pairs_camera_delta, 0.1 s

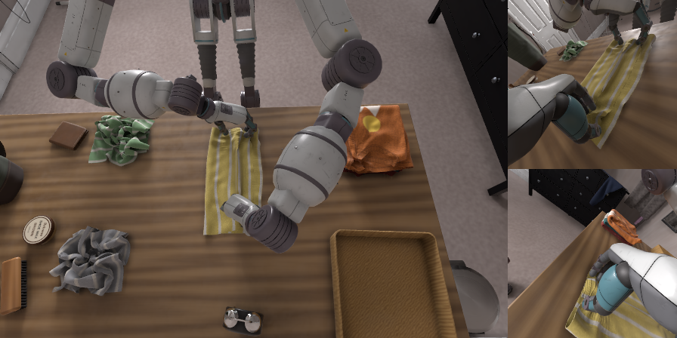R -62 -135 986, 6 41 91, 100 -5 -4, 53, tips 21 21 153, 30 95 154, 5 93 154. L -26 147 853, 7 41 91, 82 49 -28, 36, tips 21 -30 153, 30 -86 154, 6 -86 155. Base. Camera 1641, -6 -41 -91

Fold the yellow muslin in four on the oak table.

R: position x=+3 y=+0 z=+0 grip=+15 thumb thumb_x=+0 thumb_y=-8 thumb_z=-1 index index_x=+0 index_y=+2 index_z=+0 middle middle_x=+3 middle_y=+12 middle_z=-1 | L: position x=+2 y=+2 z=-1 grip=+3 thumb thumb_x=+0 thumb_y=+1 thumb_z=+0 index index_x=+0 index_y=-2 index_z=+0 middle middle_x=+0 middle_y=-2 middle_z=-1 | base forward=+0 left=+0 turn_left=+0.0
